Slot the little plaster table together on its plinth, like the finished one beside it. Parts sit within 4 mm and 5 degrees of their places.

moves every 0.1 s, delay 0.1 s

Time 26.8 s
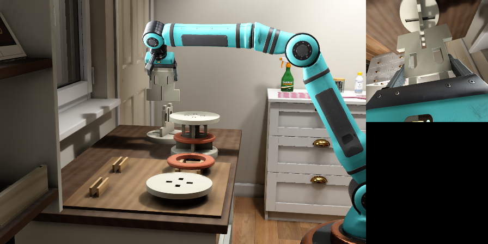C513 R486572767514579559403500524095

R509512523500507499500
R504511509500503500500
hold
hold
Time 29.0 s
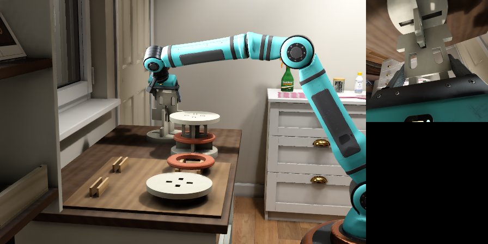C513 R490597777522579557407500536095

R501530500
R501525500
R502515500
hold
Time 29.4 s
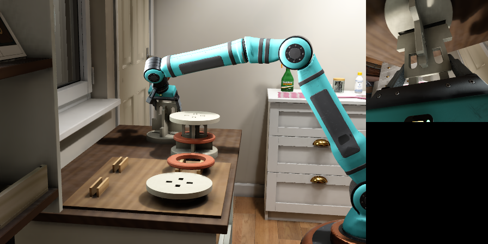C513 R489608777522579557407500536095

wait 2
R501499500
R501500500
hold
R501501501
R501501501
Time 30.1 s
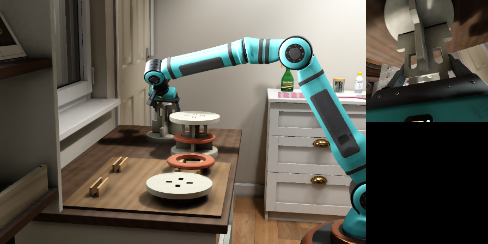C513 R490609777522579557407500536095

R501502500
R501503500
R501503500
R501504500
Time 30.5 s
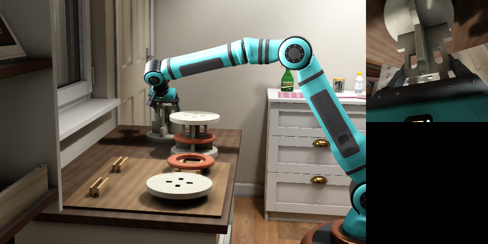C513 R490610777522579557407500536095

R501504500
R501504500
R501504500
R501504500
